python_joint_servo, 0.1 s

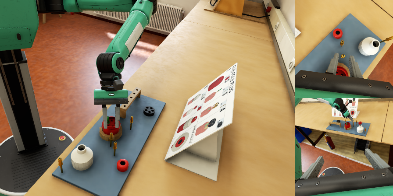R joints 18 71 16 140 -60 70 -12, 371 -232 366, 27 80 -54, 94 -34 -4, 110. L joints 105 53 -121 106 -109 45 44, 659 275 115, 48 -16 -86, -32 -95 0, 27. Torso joints 771. Camera 1153 49 652, -65 47 -60, 50 86 13
right.servo_j([0.305, 1.239, 0.287, 2.441, -1.047, 1.223, -0.205])
right.gripper.move(0.110)
left.servo_j([1.826, 0.933, -2.107, 1.855, -1.899, 0.783, 0.760])
left.gripper.move(0.027)
torso.move(0.771)

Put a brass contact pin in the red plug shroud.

left.servo_j([1.792, 0.913, -2.105, 1.825, -1.917, 0.762, 0.766])
left.gripper.move(0.024)
